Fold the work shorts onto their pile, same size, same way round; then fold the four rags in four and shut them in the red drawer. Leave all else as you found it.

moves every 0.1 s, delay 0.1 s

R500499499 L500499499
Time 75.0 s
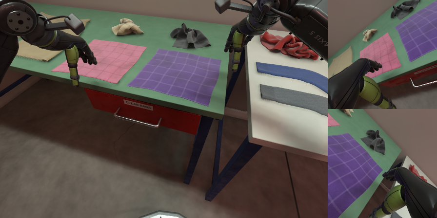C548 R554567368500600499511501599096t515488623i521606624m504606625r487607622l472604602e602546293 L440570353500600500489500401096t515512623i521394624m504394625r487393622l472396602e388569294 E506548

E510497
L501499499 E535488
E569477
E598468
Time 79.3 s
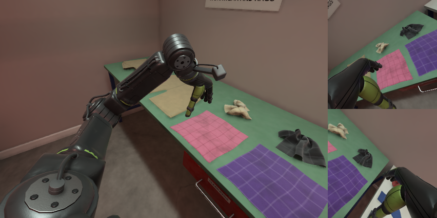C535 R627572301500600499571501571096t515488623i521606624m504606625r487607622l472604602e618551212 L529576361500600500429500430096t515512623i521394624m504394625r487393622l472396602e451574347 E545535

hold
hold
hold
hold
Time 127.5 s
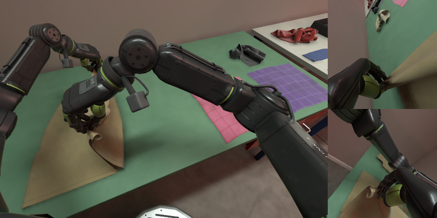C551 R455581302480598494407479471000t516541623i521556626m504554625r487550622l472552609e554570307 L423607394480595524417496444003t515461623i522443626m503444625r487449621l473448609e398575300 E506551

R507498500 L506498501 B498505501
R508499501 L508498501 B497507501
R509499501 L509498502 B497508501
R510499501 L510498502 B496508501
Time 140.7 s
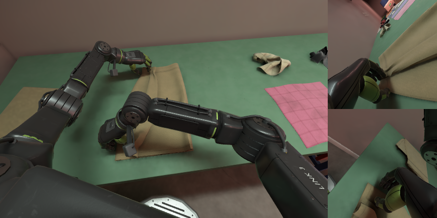C554 R461631306507600501400507494028t515525624i521568625m504568626r487569622l473571609e554584291 L475631407525593528408532477029t515475624i521431625m504431626r487431622l472429610e427590318 E518553

L499498499
hold
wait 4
R502497499 L500497498500500501500
R506491499500501501500 L497490495499498502500
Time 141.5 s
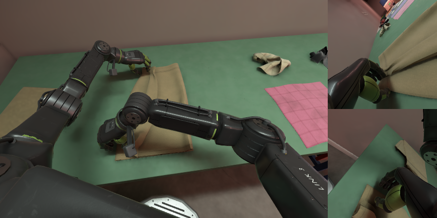C554 R460631306505600501400505494028t515525624i521568625m504568626r487569622l473571609e554585291 L474631407524593527408531476029t515475624i521431625m504431626r487431622l472429610e426590318 E518553

R512482500500503501500 L492481492498495504500
R519474501500504502500e522482507 L487473487497493506500e471493492
R524469501500505503500e530475508 L483469483496491507500
R528474502500505503500e531481503 L480473481495492506500
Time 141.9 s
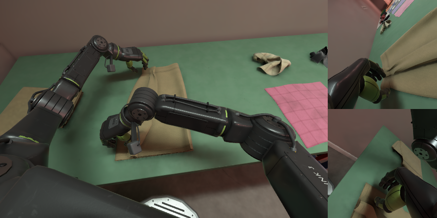C554 R465624306503600500400503498028t515525624i521568625m504568626r487569622l473571609e560581292 L470624404517595526408525470029t515475624i521431625m504431626r487431622l472429610e419589315 E518553

R530482503500504502500e530492497 L480481479495494505500
R532489504500503501500 L480488479496497503500
R533492504500503500500 L479491479496498502500
R534492504500503500500 L478491478496499501500
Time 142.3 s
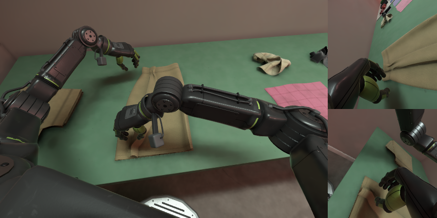C554 R477616308500600501400500504028t515525624i521568625m504568626r487569622l473571609e574576292 L461615395508597521410516460029t515475624i521431625m504431626r487431622l472429610e406585310 E518553

R535493504500503499500 L478491476496499501500
R537493505500503499500 L479492476496499501500
R539494505500503500500e528502485 L478493475496499502500
R540495505500503500500 L478494474496499502500
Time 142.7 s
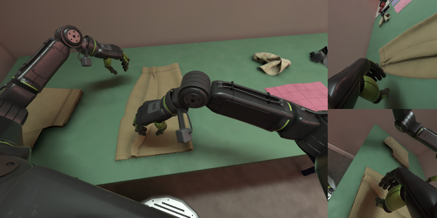C554 R495612311500600501400500510028t515525624i521568625m504568626r487569621l473571609e591575285 L450612384505599515410511457029t515475624i521431625m504431626r487431622l472429610e394580301 E518553

R541496504 L478494474496499501500
R542496505500502499500 L477495473496499501500
R544497505499503499500 L476496472496499501500
R545497506499503500500 L476496472496499501500
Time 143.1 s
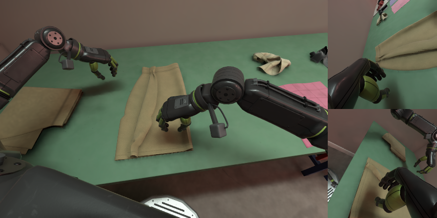C554 R510611313500600501401500513028t515525624i521568625m504568626r487569621l473571609e600574279 L441611374503599510411507455029t515475624i521431625m504431626r487431622l472429610e386575294 E518553

R546497506500503500500 L477496471496499501500
R546498506500503499500 L478496471496499502500e481441479
R545498505500503499500 L481497472496500502500e489423484
R539499504 L483497476497500501500e498433489
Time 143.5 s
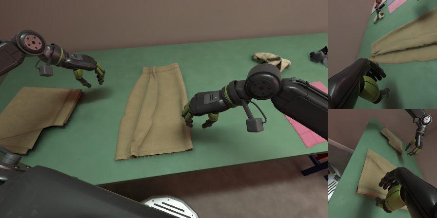C554 R532610316500600500402500518028t515525624i521568625m504568626r487569621l473571609e614573266 L430610360501600503412502453029t515475624i521431625m504431626r487431622l472429610e375547282 E518553

R531499504500501500500 L485498481498499500500
R519499503500501500500 L490498488499499500500
R507500500 L496499494
hold
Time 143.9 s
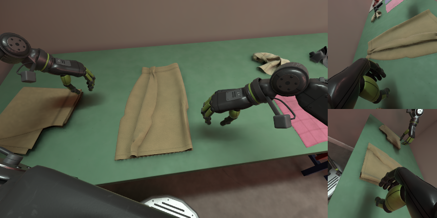C554 R543609318500600500402500520028t515525624i521568625m504568626r487569621l473571609e617572262 L424609354500600501412500452029t515475624i521431625m504431626r487431622l472429610e375535279 E518553

hold
hold
hold
hold
R501499500
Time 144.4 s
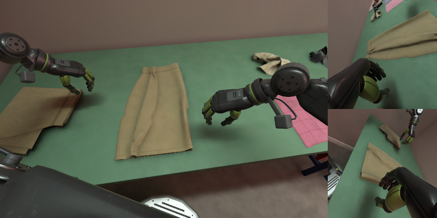C554 R543610318500600500402500520028t515525624i521568625m504568626r487569621l473571609e617572262 L424609353500600500412500453029t515475624i521431625m504431626r487431622l472429610e376535279 E518553

L501499499
hold
hold
R496499499500499501500t500498500i500503500m500502499r500503500l500502500 L509498503499502501500t500503500i500497500m500498500r500498500l500497500
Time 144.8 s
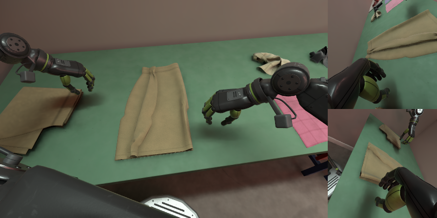C554 R543610318500600500402500520028t515525624i521568625m504568626r487569621l473571609e617572262 L424610354500600500412500453029t515475624i521431625m504431626r487431622l472429610e376535279 E518553

R490499500501498502500t500486500i500515500m500513499r500515500l500514500 L518499507499504501500t500514500i500486500m500486500r500486500l500485500
R487500501501498502500t500484500i500516500m500514500r500515500l500513500 L520501509499504502500t500515500i500485500r500485500l501487500
R487500501500498502500m500513500r500512500 L518501509499503502500m500488500e506583510
R487500501500497503500l500505499 L517500509499502502500l500496499e516572516
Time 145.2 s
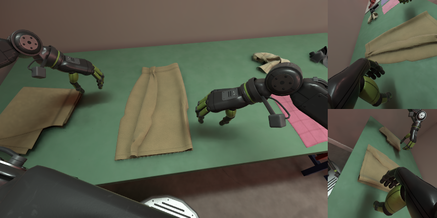C554 R538610319497600500402497517056t515511624i521583625m504582625r487583622l473584610e615573265 L431610357498600498409497458056t515489624i521417625m504418626r487417622l473416610e376560284 E518553

R485500501500497504500 L524499512499504503500t500502500e523550525
R481501502500496504500 L531501514498506503500
R477502503501496504500l500501500 L535501516498508503500
R475503504501496505500e486505513 L535502517499508504500
